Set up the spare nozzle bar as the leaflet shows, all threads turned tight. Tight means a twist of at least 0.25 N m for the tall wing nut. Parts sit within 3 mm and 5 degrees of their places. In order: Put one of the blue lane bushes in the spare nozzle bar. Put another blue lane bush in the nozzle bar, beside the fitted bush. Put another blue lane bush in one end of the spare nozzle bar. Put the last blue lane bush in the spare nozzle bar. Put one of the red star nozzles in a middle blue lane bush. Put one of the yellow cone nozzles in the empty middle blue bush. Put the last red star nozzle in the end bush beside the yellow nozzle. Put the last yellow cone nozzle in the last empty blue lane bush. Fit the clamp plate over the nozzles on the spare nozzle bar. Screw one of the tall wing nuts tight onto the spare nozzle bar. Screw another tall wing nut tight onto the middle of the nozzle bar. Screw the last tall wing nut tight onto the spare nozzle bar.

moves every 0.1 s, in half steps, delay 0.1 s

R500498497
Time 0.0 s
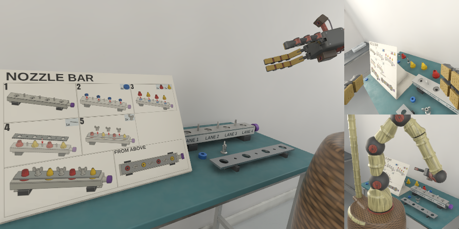C513 R579482399404528507517534593132e622376339

B500503500
B499511500
B497522501
B495533501
B494543501
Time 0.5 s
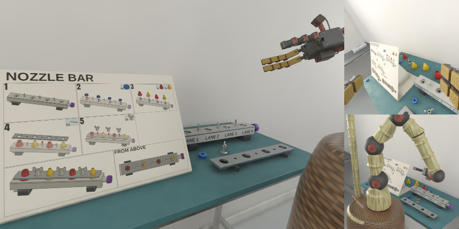C513 R575482396404528506516534593132e617376337

B494550502
B493555502
B493558502
B493559502
B493558502
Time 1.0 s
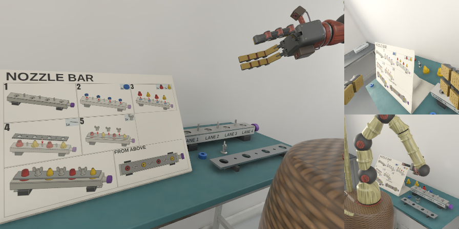C513 R546482381404528506516534593132e589376322

B493553501
B494547501
B495538501
B496529501
B498517501
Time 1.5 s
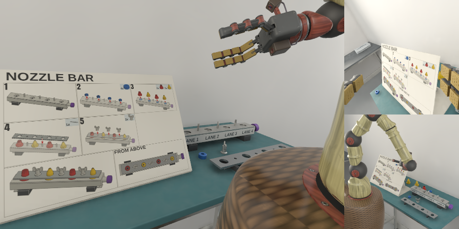C513 R526482370404529506516534593132e571376313

hold
hold
hold
hold
hold
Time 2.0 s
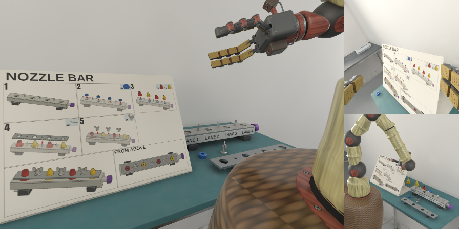C513 R525482370404528506515534593132e567376311

R478510483501496496460
R461524469502492488460
R441538456503486480460
R430542447506480474500
R424546442506476469460
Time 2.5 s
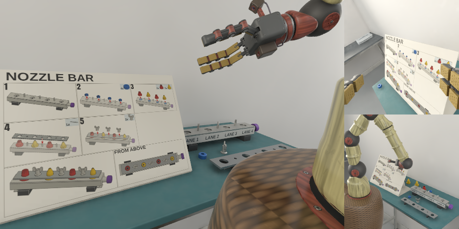C513 R515488363407538499512531594128e563375309

R425546440508476468460
R426546442508476468460
R426546442509476469460
R427546444509478469460
R427546444511478470460
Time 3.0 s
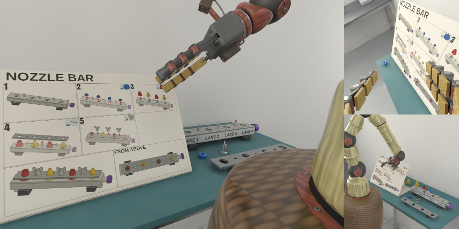C513 R492502347426565482497523597081e551373299

R427546444511478470461
R425546443514478470500
R424546445514480470500
R424546445515480471500
R424546445515480471500
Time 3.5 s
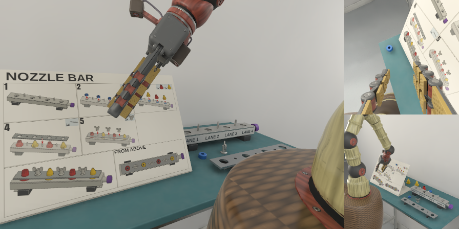C513 R474514334448583478485516598042e544372297

R424546445517480472500
R422548443516480474500
R421548445517480475500
R421550445518480474500
R419550444518480474500
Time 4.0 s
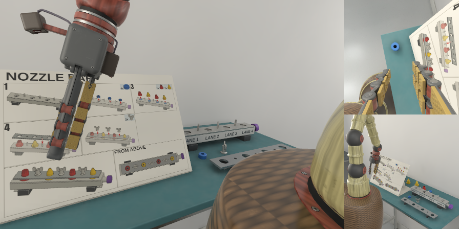C513 R454528320476596485470508595042e523374300

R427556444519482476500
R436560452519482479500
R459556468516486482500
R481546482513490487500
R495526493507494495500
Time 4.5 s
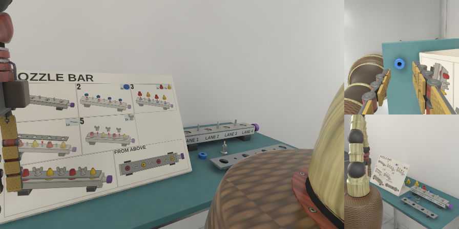C513 R437543308499600499457500590042e494384296

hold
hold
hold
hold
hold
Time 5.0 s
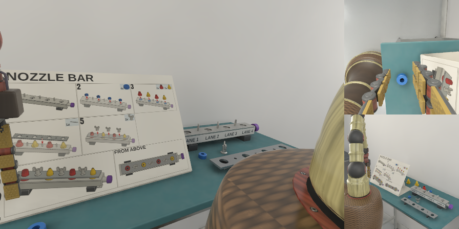C513 R437546308500600501455499589042e490387295

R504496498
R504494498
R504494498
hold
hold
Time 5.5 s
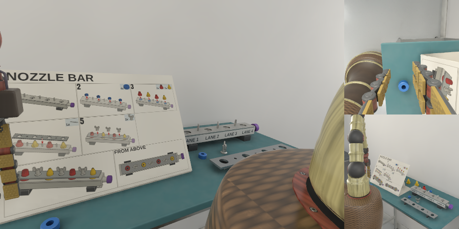C513 R437545308500600501455499589042e491387295

R507478501
R518458506
R542454521500500500500
R564472535
R562514534
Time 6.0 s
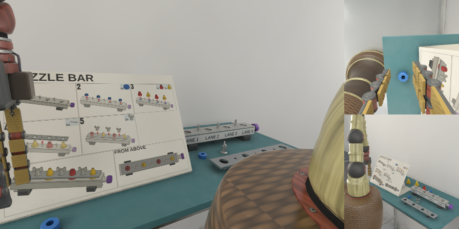C513 R443539311500600500455499589042e497383295

R544554525
R523582510
R508582503
R504568498500500500500
R507546498
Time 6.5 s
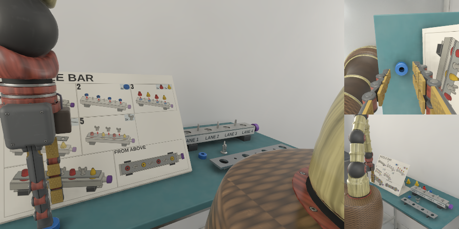C513 R450557315501600500455500589042e489391302

R506522499
hold
hold
hold
R501498498500500500474
hold
